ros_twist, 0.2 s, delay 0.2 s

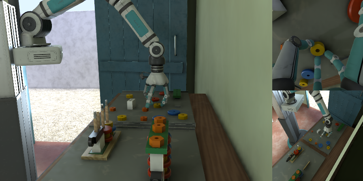R 597 -226 35, 0 0 -100, 92 -39 0, 38, tips 0 -27 146, 113 -37 129, 16 22 147, -16 22 147, -113 -37 129. Base. Camera 213 -1340 358, 24 95 -22, 97 -25 -3

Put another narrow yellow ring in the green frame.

twist: {linear: {x: 0.000, y: 0.000, z: -0.005}, angular: {x: 0.00, y: 0.00, z: 0.00}}
gripper: {position: 0.019}
thumb: {thumb_x: 0.000, thumb_y: 0.020, thumb_z: -0.007}
index: {index_x: -0.022, index_y: 0.008, index_z: 0.017}
middle: {middle_x: -0.011, middle_y: -0.016, middle_z: -0.007}
ring: {ring_x: 0.010, ring_y: -0.013, ring_z: -0.008}
little: {little_x: 0.017, little_y: 0.008, little_z: 0.014}
cmd_vel: {linear: {x: 0.000, y: 0.000}, angular: {z: 0.00}}
